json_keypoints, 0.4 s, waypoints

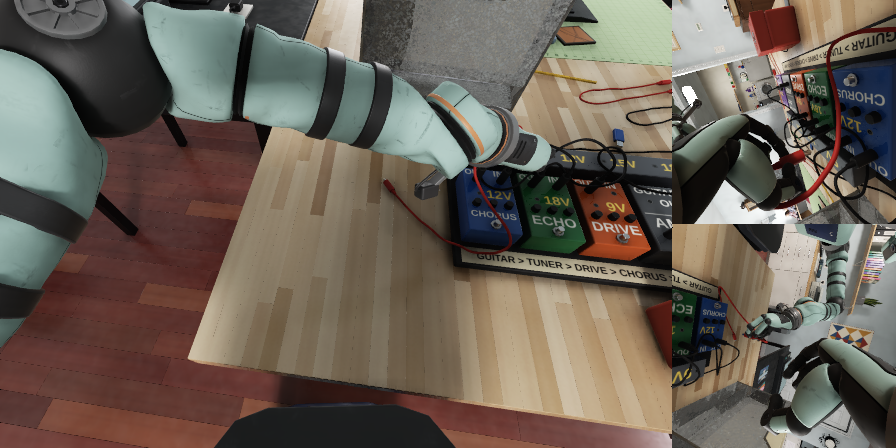R 499 -422 300, 73 23 -64, -29 96 0, 14, tips 14 21 91, 14 58 92, 5 37 62. L 514 -268 165, 76 -35 -55, 41 91 -2, 1, tips 15 -29 90, 17 -48 91, 5 -38 53. Base. Head -1 44. Camera 192 -5 473, 54 -1 -84, -2 -100 0
{"right": {"points": [411.2, -449.0, 376.9, 504.0, -438.1, 299.7, 494.0, -405.7, 299.7], "thumb": [14.5, 20.8, 90.6], "index": [14.1, 57.7, 91.7], "middle": [5.4, 37.0, 62.1]}, "left": {"points": [422.8, -225.6, 230.8, 518.1, -258.0, 164.7, 509.4, -277.5, 165.1], "thumb": [15.0, -28.7, 89.7], "index": [16.8, -47.6, 91.4], "middle": [5.1, -37.8, 52.7]}, "base": [0.0, 0.0, 0.000], "head": [-0.024, 0.769]}

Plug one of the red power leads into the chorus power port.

{"right": {"points": [411.3, -448.7, 377.0, 504.1, -437.9, 299.8, 494.0, -405.2, 299.8], "thumb": [14.4, 21.0, 90.6], "index": [13.9, 57.6, 91.7], "middle": [5.4, 37.2, 61.3]}, "left": {"points": [428.9, -226.5, 206.4, 525.0, -259.5, 141.8, 516.4, -277.8, 141.6], "thumb": [15.0, -33.2, 88.2], "index": [16.8, -42.1, 89.0], "middle": [5.2, -37.8, 52.7]}}
